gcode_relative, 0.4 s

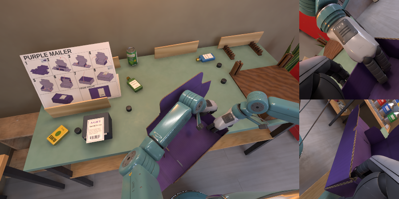R 413 -123 823, 18 -8 -98, -11 99 -10, 21, tips 15 31 125, 22 63 126, 4 71 126. L 474 -66 869, 15 -2 -99, -22 97 -5, 52, tips 15 -13 124, 21 -79 125, 4 -81 126. Base. Camera 143 228 1517, 59 -8 -81, -18 -98 -4

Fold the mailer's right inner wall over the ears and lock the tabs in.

T1 G91 G1 X1.2 Y4.7 Z-0.3 A0.0 B0.0 C5.6 S15.9
T1 M100 (thumb) 0.1 4.6 0.0
T1 M100 (index) -0.9 3.4 0.1
T2 G91 G1 X0.8 Y-0.7 Z15.1 A0.0 B0.0 C0.0 S51.6
T2 M100 (index) 1.0 -1.3 0.7
